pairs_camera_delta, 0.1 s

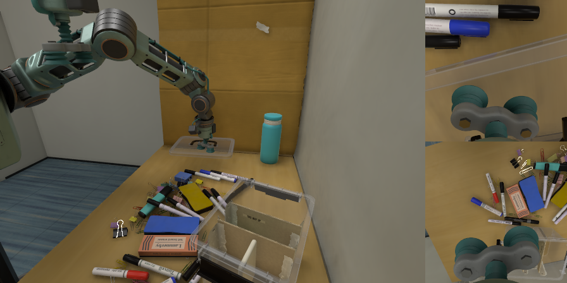R -195 -109 306, 1 93 38, 20 -37 91, 40. L -26 32 842, 3 88 47, -78 -28 57, 0. Camera 1157, -1 -93 -38

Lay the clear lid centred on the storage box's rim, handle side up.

R: position x=+0 y=+0 z=+0 | L: position x=+0 y=-4 z=-2 rotation rx=+0.4 ry=+0.0 rz=-0.1
